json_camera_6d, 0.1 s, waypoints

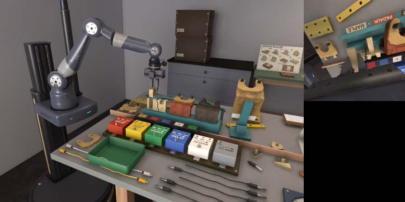R 14 -68 1205, -2 92 39, 90 18 -39, 19. Base. Camera 578, 1 -92 -38
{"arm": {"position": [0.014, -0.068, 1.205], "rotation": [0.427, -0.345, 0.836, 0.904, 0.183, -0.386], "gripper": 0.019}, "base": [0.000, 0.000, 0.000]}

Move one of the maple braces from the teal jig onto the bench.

{"arm": {"position": [0.014, -0.077, 1.215], "rotation": [0.435, -0.345, 0.831, 0.900, 0.183, -0.395], "gripper": 0.010}, "base": [0.000, 0.000, 0.000]}
